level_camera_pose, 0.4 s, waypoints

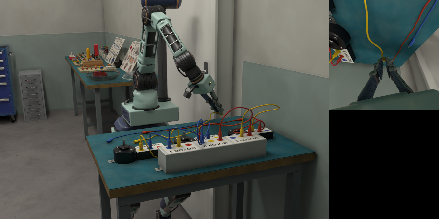R 229 419 1528, 52 81 26, -66 20 72, 11. Base. Camera 1333, -1 26 97, 100 2 0
R557605632552581526434520572011 B500500500

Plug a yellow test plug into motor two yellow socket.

R555594620536593506415529544000
